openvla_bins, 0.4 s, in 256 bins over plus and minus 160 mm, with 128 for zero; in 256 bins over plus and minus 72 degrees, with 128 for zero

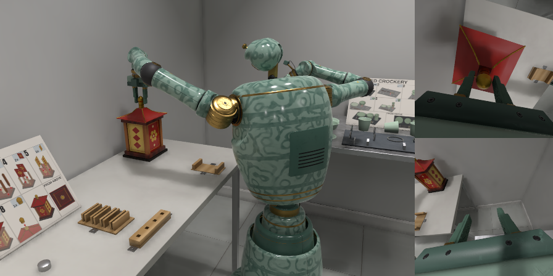R 360 -266 1842, -75 46 47, 34 -33 88, 58. L -322 -181 1632, 1 94 34, 91 14 -40, 40. Base. Camera 649, -2 -94 -33

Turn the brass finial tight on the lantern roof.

128 128 128 128 128 128 135 127 128 128 127 51 99 93 128 128 128
